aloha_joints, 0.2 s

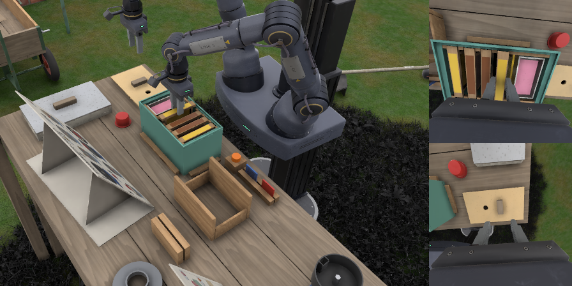R joints -15 11 -29 100 -15 67 -14, 408 -338 183, 0 0 -100, 11 -99 0, 45. L joints -28 35 9 95 -24 65 55, 419 -5 146, 0 0 -100, 11 -99 0, 21. Torso joints 501. Base. Camera 903 936 1049, -40 -59 -71, -85 52 4
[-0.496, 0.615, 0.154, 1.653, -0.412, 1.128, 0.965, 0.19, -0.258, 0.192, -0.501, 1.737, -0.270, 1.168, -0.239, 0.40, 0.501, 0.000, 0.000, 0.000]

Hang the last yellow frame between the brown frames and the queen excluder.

[-0.494, 0.617, 0.152, 1.661, -0.415, 1.117, 0.966, 0.14, -0.258, 0.192, -0.501, 1.737, -0.270, 1.168, -0.239, 0.41, 0.501, 0.000, 0.000, 0.000]
